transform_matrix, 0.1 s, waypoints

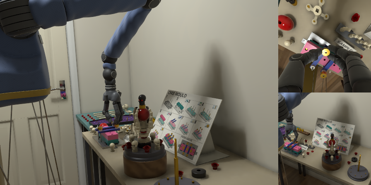R 511 112 104, 0 -2 -100, 51 -86 2, 15, tips 0 -18 176, 15 19 177, -15 20 177. Base. Camera 53 -1442 505, 37 92 -15, 92 -38 -5
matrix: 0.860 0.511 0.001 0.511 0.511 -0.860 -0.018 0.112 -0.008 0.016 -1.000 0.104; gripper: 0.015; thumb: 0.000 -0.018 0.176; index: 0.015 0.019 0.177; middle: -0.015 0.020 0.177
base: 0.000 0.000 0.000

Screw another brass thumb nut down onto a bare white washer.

matrix: 0.956 -0.291 -0.019 0.514 -0.292 -0.956 -0.018 0.112 -0.013 0.023 -1.000 0.104; gripper: 0.000; thumb: 0.000 -0.009 0.173; index: 0.015 0.012 0.175; middle: -0.015 0.012 0.175
